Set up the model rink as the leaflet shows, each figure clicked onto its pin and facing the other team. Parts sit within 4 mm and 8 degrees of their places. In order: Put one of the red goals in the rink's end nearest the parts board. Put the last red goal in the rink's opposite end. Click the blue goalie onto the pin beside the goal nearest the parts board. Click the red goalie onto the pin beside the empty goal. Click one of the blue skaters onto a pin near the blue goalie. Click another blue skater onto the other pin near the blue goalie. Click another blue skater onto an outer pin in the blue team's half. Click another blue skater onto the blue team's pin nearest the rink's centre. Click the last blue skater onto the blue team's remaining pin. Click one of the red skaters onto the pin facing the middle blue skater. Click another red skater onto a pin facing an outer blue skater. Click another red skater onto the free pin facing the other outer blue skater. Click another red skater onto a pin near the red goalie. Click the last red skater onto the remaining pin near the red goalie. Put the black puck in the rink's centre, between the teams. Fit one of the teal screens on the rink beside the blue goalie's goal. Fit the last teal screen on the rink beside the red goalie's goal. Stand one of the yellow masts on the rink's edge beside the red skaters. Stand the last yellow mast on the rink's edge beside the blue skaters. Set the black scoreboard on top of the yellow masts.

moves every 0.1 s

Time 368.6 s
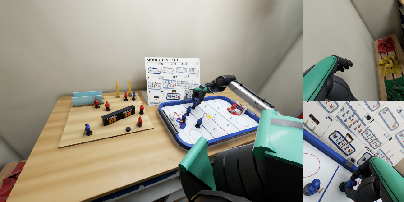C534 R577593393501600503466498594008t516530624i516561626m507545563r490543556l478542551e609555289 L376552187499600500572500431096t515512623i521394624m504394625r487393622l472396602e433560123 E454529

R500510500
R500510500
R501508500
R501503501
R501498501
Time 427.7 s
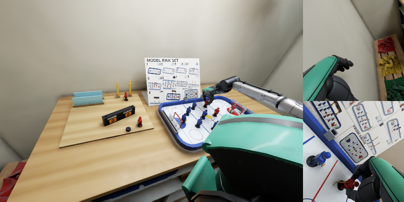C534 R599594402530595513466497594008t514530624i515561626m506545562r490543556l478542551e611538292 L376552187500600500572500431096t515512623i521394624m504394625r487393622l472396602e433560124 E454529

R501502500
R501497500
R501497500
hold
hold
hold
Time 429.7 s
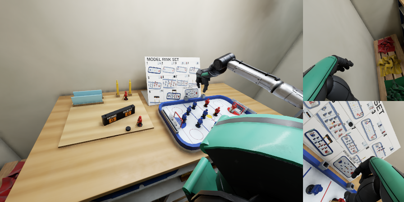C534 R580571402528595510471498596021t515522624i515572625m506544572r490540563l478540556e608535297 L376551186499600500572500431096t515512623i521394624m504394625r487393622l472396602e433560123 E454529

R442486503499504502500m500500502r500500502
R441490503500504502500r500500502l500500502
R441494502500504502500r500500502
R441495502499505502500m500499501
R441496503499505502500l501500501
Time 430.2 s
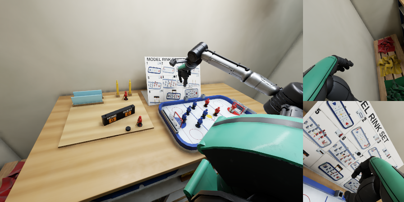C534 R550566403525597507479499598020t516523624i515572625m506544574r490540566l478539559e598535312 L376551186499600500572500431096t515512623i521394624m504394625r487393622l472396602e433560123 E454529

R441498503500504502500
R441500503500504502500
R441501502500504502500
R441502502500504502500e460502528
R441503503500504502500
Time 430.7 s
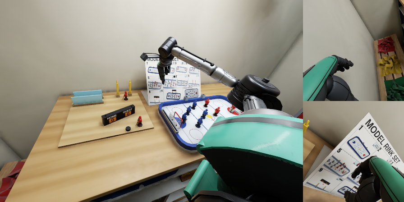C534 R520567404522597504486499599020t516523624i515572625m506543574r490540566l479539559e580537328 L376551186499600500572500431096t515512623i521394624m504394625r487393622l472396602e433560123 E454529

R441503503500504502500
R441506502500504502500
R442508502500504502500
R442511502500505502500
R444515502500504502500
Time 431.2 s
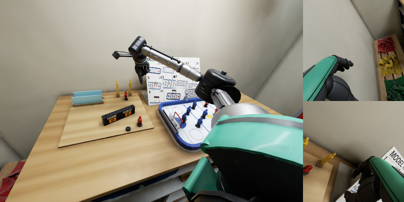C534 R490570405519598502494499600020t516523624i515572625m506543574r490540566l479539559e555539337 L376552186499600500572500431096t515512623i521394624m504394625r487393622l472396602e433560123 E454529

R446520502500504502500
R456528502e459506501
R467533501501502501500e470508499
R483531501e485509499
R494525500
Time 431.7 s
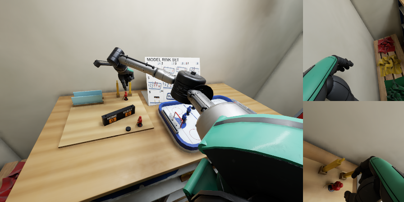C534 R469584405518598501499499600020t516523624i515572625m506543574r490540566l479539559e536543338 L376552186499600500572500431096t515512623i521394624m504394625r487393622l472396602e433560123 E454529

R500514500
R501505500
hold
hold
R500509500
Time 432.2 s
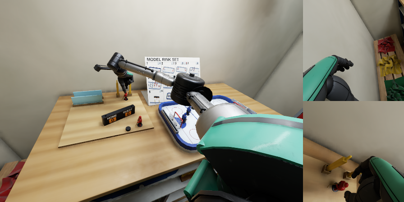C534 R469587405517598501499499600020t516523624i515572625m506543574r490540566l479539559e536544338 L376551186499600500572500431096t515512623i521394624m504394625r487393622l472396602e433560123 E454529

R501519500
R501521500
R500515500500500501500
R500508499
hold
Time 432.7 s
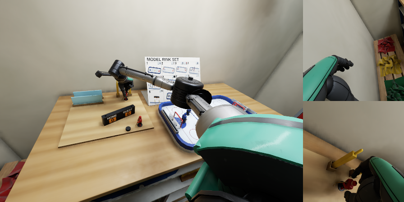C534 R469595405517599501499499600020t516523624i515572625m506543574r490540566l479539559e536547337 L376551186499600500572500431096t515512623i521394624m504394625r487393622l472396602e433560123 E454529

hold
R500500500
Rt499503500i499499500
Rt499505500i499496500
R499501500i500496500
R499501500500500499500t500505500i500496500
Rt500504500i500496500
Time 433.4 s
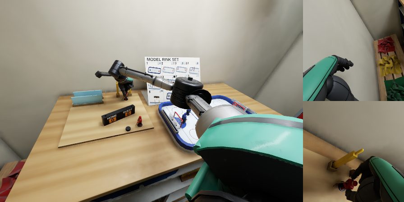C534 R469596405517599501499499600013t515528624i515568625m506543574r490540566l479539559e536547337 L376551186499600500572500431096t515512623i521394624m504394625r487393622l472396602e433560123 E454529

Rt500504500i500496500
Rt500504500i500496500
Rt500504500i500495500
Rt500503499i500496499
R500498500t501509497i502491497m500500498r500501498l500500498
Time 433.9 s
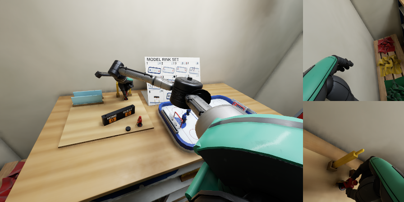C534 R469596405517598501499499600008t515531625i515565625m506543574r490540566l479539559e536547337 L376551186499600500572500431096t515512623i521394624m504394625r487393622l472396602e433560123 E454529

R500495500t502515495i503486495m500500497r500500497
R501488500m500500497l501500497
R501480500t501515495i501486496m500500497r500500497
R503467500i501486496m500500497r500500497l501501498
R507457499m500500497l500500498
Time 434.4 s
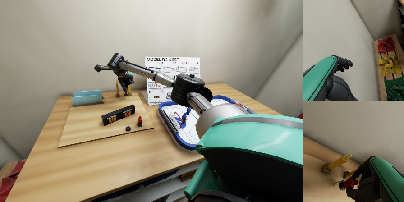C534 R470585405517598501499499600006t515533624i515564625m507543570r490540561l479540555e536545337 L376551186499600500572500431096t515512623i521394624m504394625r487393622l472396602e433560123 E454529

R515451499500499500500m500500497r500500497l500500498e514480502
R523452499500498500500
R536461499500498500500m500500497r500501497l500501498
R546473497499497500500
R554487497499497500500m500500497r500501498l500501498
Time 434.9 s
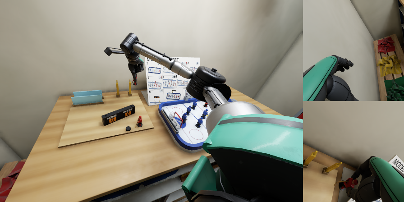C534 R487566405517599502495499600006t515533624i515564625m507543565r490541558l479541553e550538338 L376551186500600500572500431096t515512623i521394624m504394625r487393622l472396602e433560123 E454529

R556494497500497500500
R557499497500496500500
R557500496499496500500m500501499r499501499l500501499
R557500497499496500500
R557499497500497500500
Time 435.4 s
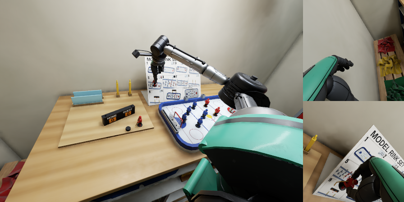C534 R515566403517599503488499599007t515533624i515564625m507544563r490542556l478542551e576538330 L376551186500600500572500431096t515512623i521394624m504394625r487393622l472396602e433560123 E454529

R557499497500497500500m500501499r500502499
R557500496499497500500
R557500497499496500500
R557500497500496500500
R557500497500496500500
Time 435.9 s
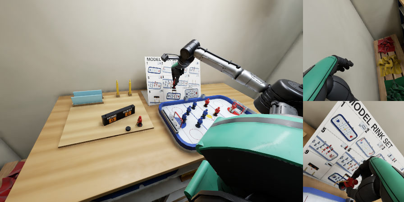C534 R545566402516599504482499598007t515533624i515564625m507545562r490543556l478542551e596535315 L376551186499600500572500431096t515512623i521394624m504394625r487393622l472396602e433560123 E454529

R557500496500497500500e524499471
R557500496500497500500
R556501496500497500500
R557503497499496500500
R557504497499496500500
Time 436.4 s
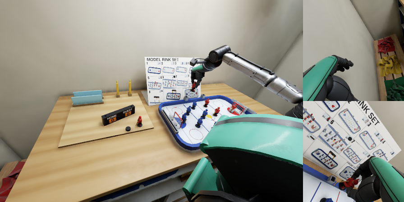C534 R573567401516599505476499597007t515533624i515564625m507545562r490543556l478542551e606534300 L376551186499600500572500431096t515512623i521394624m504394625r487393622l472396602e433560123 E454529

R557505497500497500500
R556507496500497500500e509506481
R556509496500497500500
R555511497500496500500
R554516497500496499500
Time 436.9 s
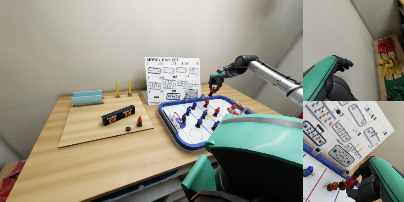C534 R602572399515599506470499595007t515533624i515564625m507545562r490543556l478542551e611537292 L376552187499600500572500431096t515512623i521394624m504394625r487393622l472396602e433560123 E454529

R552520497501497499500
R545526497500498500500
R535529497500498500500
R521528499
R511523499
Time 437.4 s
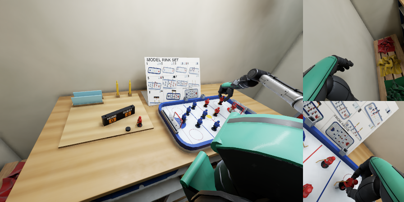C534 R620585398515599507467498594007t515533624i515564625m507545562r490543556l478542551e611540290 L376552187499600500572500431096t515512623i521394624m504394625r487393622l472396602e433560123 E454529

R503513500
hold
R499500500500499500500t501513496i502484495
hold
hold
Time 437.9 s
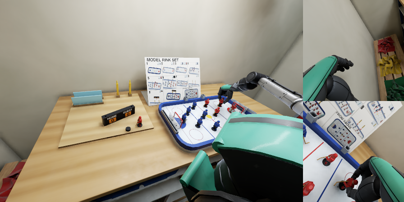C534 R620588398515599507466498594007t515532624i515564625m507545562r490543556l478542551e611541290 L376552187499600500572500431096t515512623i521394624m504394625r487393622l472396602e433560123 E454529

R500502498502500500500
R500504497503500500500
R501505497
R500505500
R500507500
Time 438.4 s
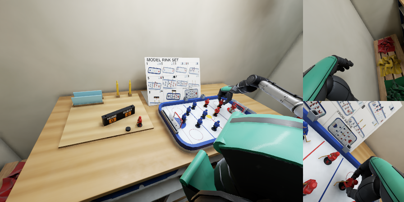C534 R620590398515598510466496594007t515532624i515564625m507545562r490543556l478542551e612542289 L376552187499600500572500431096t515512623i521394624m504394625r487393622l472396602e433560123 E454529

R500508500
hold
hold
hold
R500502500
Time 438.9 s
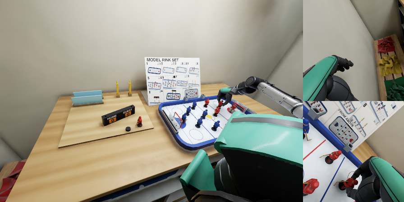C534 R620592398515598510466496594007t515532624i515564625m507545562r490543556l478542551e612543288 L376552187499600500572500431096t515512623i521394624m504394625r487393622l472396602e433560123 E454529

R500506500
R500509500
R500510500
R500509500
R501507500
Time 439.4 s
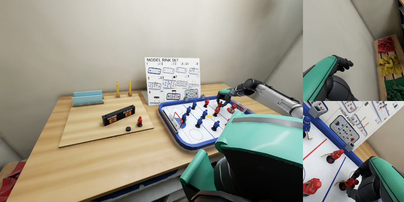C534 R620594399515598511466495594007t514533624i515564625m507545562r490543556l478542551e612543289 L376552187500600500572500431096t515512623i521394624m504394625r487393622l472396602e433560124 E454529

R501502500
R501497500
R501497500
hold
hold
hold
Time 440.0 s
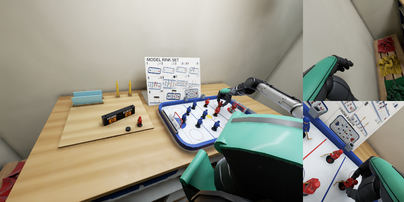C534 R620593398515598510466496594008t515532624i515564625m507545562r490543556l478542551e612543288 L376552187499600500572500431096t515512623i521394624m504394625r487393622l472396602e433560123 E454529

R500499500t501510497i502488496
Rt500504499i500496499
R500500499t500499500i500501500
Rt500499500i500501500
Rt500498500i500502500
R500498500t500497500i500502500
R498489499t500493500i500505500m500499502r500499501l500499501e500502498
R493479498500500501500t500493500i500505500m500499506r500499502e501499497
